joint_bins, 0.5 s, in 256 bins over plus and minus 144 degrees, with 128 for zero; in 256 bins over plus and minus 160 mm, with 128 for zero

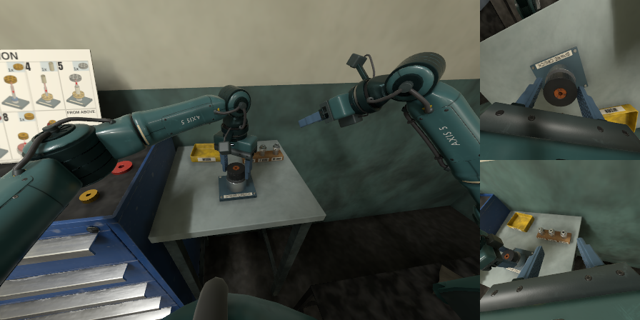R joints 58 59 -25 115 -108 82 17, 521 -274 213, 71 31 -63, 40 -91 0, 65. L joints 93 2 -84 70 -89 97 -146, 488 -49 75, -1 -1 -100, 56 83 -1, 67. Torso joints 301. Base. Head -7 37. Camera 116 -11 394, 80 -10 -60, -13 -99 0

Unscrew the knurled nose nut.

128 128 128 128 128 128 128 150 128 128 128 128 128 128 127 48 128 128 128 128 128 128
